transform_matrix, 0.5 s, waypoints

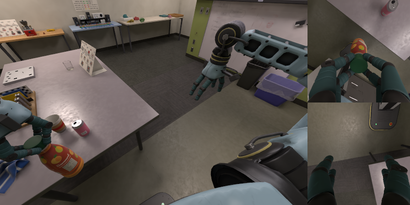R 374 -414 1115, 0 0 -100, 0 100 0, 112, tips 19 -66 131, 19 66 131, -19 66 131, -19 -66 131. L 376 186 1147, -1 0 -100, 74 -67 -1, 16, tips 18 16 130, 19 -16 130, -19 -13 130, -19 12 130. Base. Camera 127 -37 1425, 64 -31 -71, -43 -90 0
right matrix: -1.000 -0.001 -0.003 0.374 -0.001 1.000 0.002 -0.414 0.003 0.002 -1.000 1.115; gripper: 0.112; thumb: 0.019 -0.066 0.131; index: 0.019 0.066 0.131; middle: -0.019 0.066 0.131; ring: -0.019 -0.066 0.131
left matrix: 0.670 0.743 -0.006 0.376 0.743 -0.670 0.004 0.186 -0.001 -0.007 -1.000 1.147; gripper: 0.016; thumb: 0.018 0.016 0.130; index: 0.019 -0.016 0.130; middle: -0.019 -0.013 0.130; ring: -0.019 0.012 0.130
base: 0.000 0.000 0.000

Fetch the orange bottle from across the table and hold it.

right matrix: -1.000 -0.001 -0.002 0.373 -0.001 1.000 0.001 -0.414 0.002 0.001 -1.000 1.115
left matrix: 0.670 0.743 -0.005 0.375 0.743 -0.670 0.005 0.187 0.000 -0.007 -1.000 1.149; gripper: 0.000; thumb: 0.017 -0.009 0.117; index: 0.023 0.021 0.104; middle: -0.015 0.015 0.114; ring: -0.015 -0.016 0.113
base: 0.000 0.007 -0.004
